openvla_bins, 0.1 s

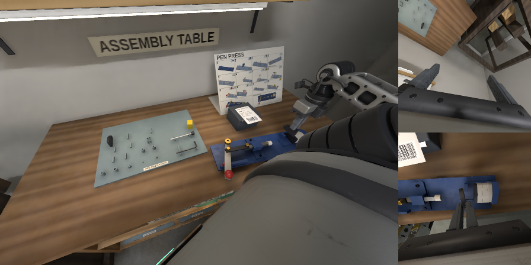R 384 -26 530, -1 68 73, 92 -29 27, 8. L -480 -49 -93, -40 41 82, -65 51 -57, 110. Base. Head -39 48. Camera 1338, 0 -67 -74

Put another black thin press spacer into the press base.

132 132 133 128 133 134 0 128 128 128 128 128 128 255 128 128 128 128 128
